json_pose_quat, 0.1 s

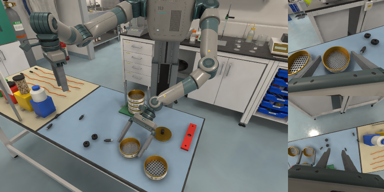R 731 -430 325, 0 -1 -100, -62 -78 0, 48. L 778 -124 29, 70 -40 -59, -50 -87 0, 128. Base. Camera 1293 20 712, -81 -12 -57, -16 99 2
{"right": {"position": [0.731, -0.430, 0.325], "rotation": [0.003, 0.944, -0.329, 0.001], "gripper": 0.048}, "left": {"position": [0.778, -0.124, 0.029], "rotation": [0.115, 0.861, -0.229, 0.439], "gripper": 0.128}, "base": [0.000, 0.000, 0.000]}

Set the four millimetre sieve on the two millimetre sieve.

{"right": {"position": [0.730, -0.432, 0.330], "rotation": [0.000, 0.944, -0.329, -0.001]}, "left": {"position": [0.778, -0.124, 0.028], "rotation": [0.116, 0.861, -0.229, 0.440]}}
